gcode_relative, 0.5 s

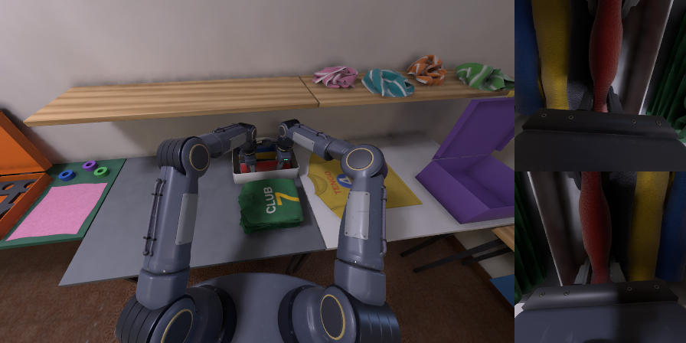R 643 -101 44, 7 12 -99, 99 12 8, 29. L 627 23 42, 10 -10 -99, -99 -13 -8, 22. Base. Head 0 48. Camera 52 0 655, 67 0 -74, 0 -100 0

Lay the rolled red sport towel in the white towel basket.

T1 G91 G1 X-0.2 Y0.0 Z0.4 A0.0 B0.0 C0.0 S28.7
T2 G91 G1 X-0.1 Y-0.7 Z1.0 A0.0 B0.0 C0.0 S29.0
